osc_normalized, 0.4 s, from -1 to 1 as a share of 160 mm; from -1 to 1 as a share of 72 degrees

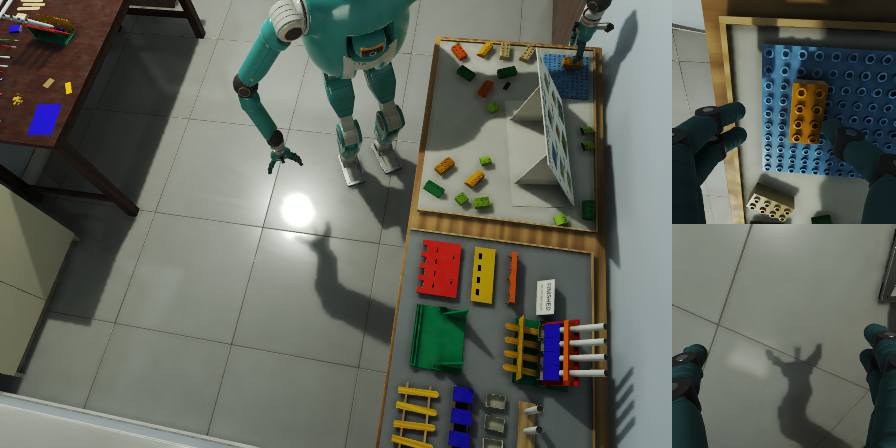R 73 -419 340, 0 -1 -100, 1 100 -1, 126, tips 0 -75 146, 12 74 147, -12 74 147. L 336 699 845, -4 4 -100, 86 -50 -5, 63, tips 0 41 145, 12 -40 147, -12 -40 146. Base. Camera 1325 -385 2304, -41 4 -91, 32 94 -10

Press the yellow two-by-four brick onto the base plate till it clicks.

[0.000, 0.000, 0.000, 0.000, 0.000, 0.000, -1.00, 0.000, 0.000, 0.000, 0.000, 0.000, 0.000, 0.000, 0.000, 0.000, -0.090, 0.057, -0.042, 0.013, 0.025, 0.000, -0.02, 0.000, 0.000, 0.000, 0.000, 0.000, 0.000, 0.000, 0.000, 0.000, 0.000, 0.000, 0.000]
